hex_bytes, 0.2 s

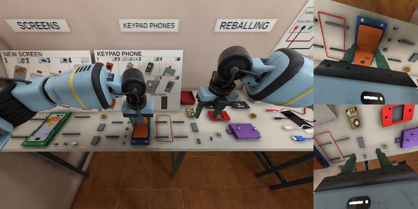R 197 320 271, 0 100 0, 100 0 0, 60. L -68 381 271, 1 100 0, -100 1 0, 55. Base. Head 0 44. Camera 1273, 0 69 72, 100 0 0

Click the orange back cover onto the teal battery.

80080080080080080074380780B81F800800800960800800800800800
